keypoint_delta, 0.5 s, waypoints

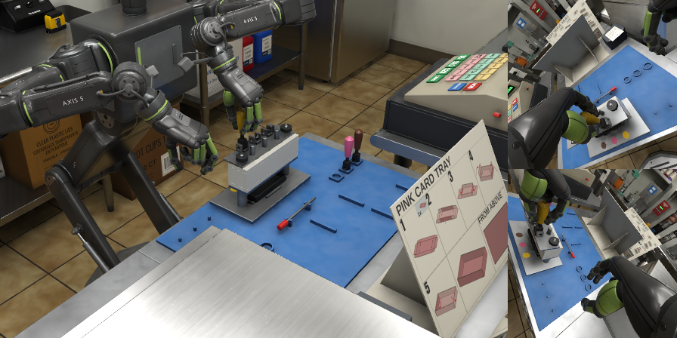R -126 689 1067, 0 100 1, 100 0 -6, 37, tips 15 21 124, 24 73 125, 6 73 126, -10 40 66, -22 39 59. L -26 695 1246, -1 100 6, -82 -5 57, 11, tips 15 -33 124, 23 -57 125, 7 -60 125, -10 -43 55, -22 -42 51. Base. Camera 908, 0 55 84, 100 0 0

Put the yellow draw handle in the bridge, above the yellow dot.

R500500500495500500504500499t500499500i500501500m500501500r500500500l500500500 L500502500496500503504500497t500502500i500500500m500500500r500500500l501500501 B500500500
